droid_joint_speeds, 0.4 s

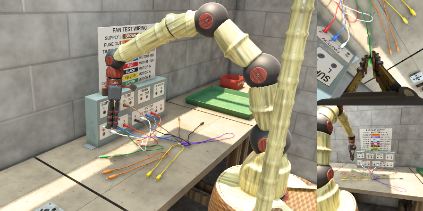R joints -8 15 25 80 3 56 -46, 657 105 163, 5 4 -100, -80 60 -1, 11. Torso joints 129. Base. Camera -177 928 681, 55 -76 -35, -80 -60 4

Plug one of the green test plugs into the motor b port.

[-0.04, -0.33, -0.16, 0.09, -0.03, 0.39, 0.29, 1.00, 0.000, 0.000, 0.000, 0.000]
